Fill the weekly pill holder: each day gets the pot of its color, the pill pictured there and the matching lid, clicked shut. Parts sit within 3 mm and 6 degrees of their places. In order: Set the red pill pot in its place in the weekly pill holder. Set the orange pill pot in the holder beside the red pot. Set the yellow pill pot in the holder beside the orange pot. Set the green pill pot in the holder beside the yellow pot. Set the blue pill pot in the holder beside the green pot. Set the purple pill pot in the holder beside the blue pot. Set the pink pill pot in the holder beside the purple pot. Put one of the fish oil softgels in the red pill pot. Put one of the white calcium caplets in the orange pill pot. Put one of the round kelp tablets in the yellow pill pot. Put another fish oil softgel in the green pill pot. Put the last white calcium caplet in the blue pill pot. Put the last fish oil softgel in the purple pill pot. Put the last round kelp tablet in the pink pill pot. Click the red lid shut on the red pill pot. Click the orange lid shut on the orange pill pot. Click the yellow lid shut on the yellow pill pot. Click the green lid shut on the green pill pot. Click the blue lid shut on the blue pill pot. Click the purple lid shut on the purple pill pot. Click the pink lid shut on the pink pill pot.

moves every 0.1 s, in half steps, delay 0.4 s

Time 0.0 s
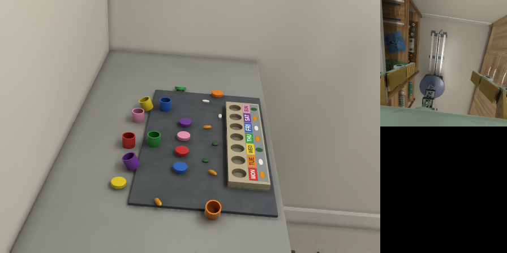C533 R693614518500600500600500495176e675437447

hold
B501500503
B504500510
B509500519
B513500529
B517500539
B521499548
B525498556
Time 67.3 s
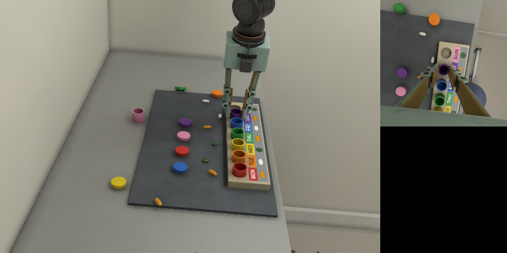C533 R547675556500599511600501495035e583487504

R503506501
R502506499
hold
R501506497
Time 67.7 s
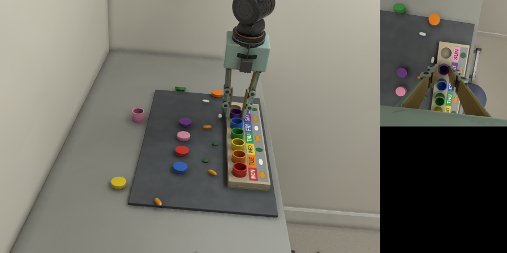C533 R547675556500599511600501495035e583487504

hold
R499504498
R499506496
R499506498
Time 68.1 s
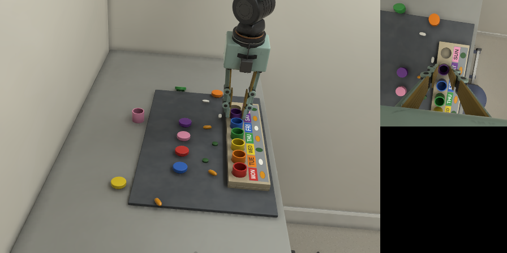C533 R547675556500599511600501495035e583487503

R497506499
R496506499
R496506501500500500500
hold
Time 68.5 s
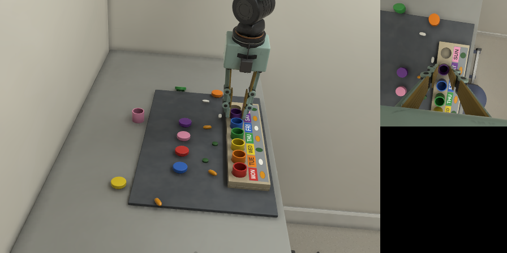C533 R547675556500599511600501495035e583487503

R497504503
R498504505
R499506504
hold
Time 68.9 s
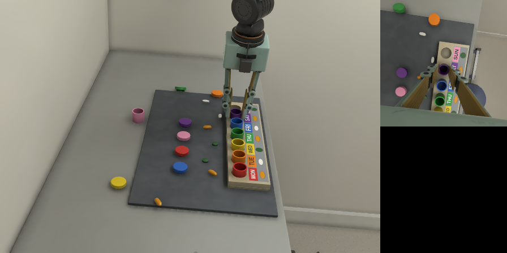C533 R547675556500599511600500495035e582488503

R501504504
R503504503
R503506501
R504506499
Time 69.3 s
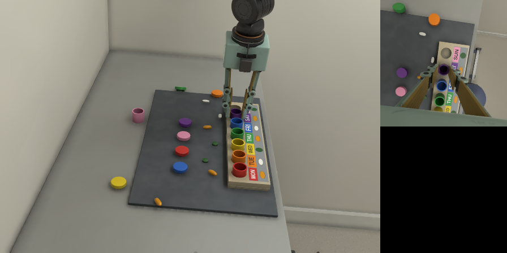C533 R547675557500599511600500495035e583488504

R505506496
R504506494
R502506493
R502504493
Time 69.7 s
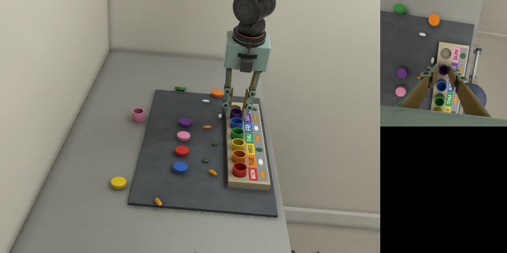C533 R547675557499599511600501495035e583487504

R500506494
R498506494
R497506492
R495506491497500499504
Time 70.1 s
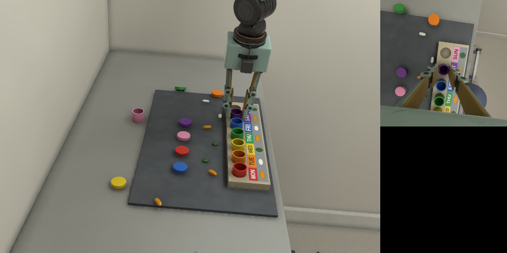C533 R547675556499599512600501495035e583487503

R494506494
R495506498
R498506501
R501506504
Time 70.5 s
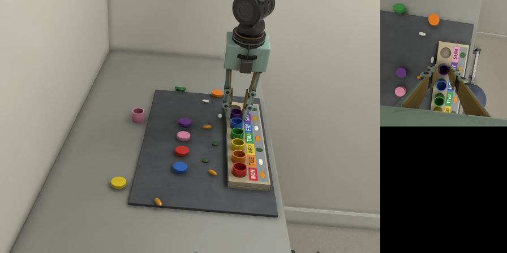C533 R547675556500599512600500495035e583487503

R504506505501498502500
R506506504
R500504500
R497504497499498498500
